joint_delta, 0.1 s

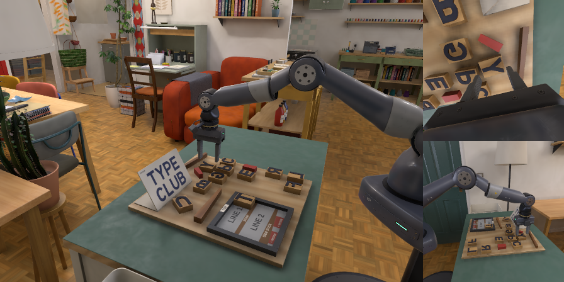R joints 37 74 32 0 74 -92, 583 -398 67, 0 0 -100, 82 -57 0, 59. Torso joints 507. Base. Camera 781 550 540, -20 -90 -39, -98 21 2

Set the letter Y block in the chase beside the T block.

R500514500500486500500
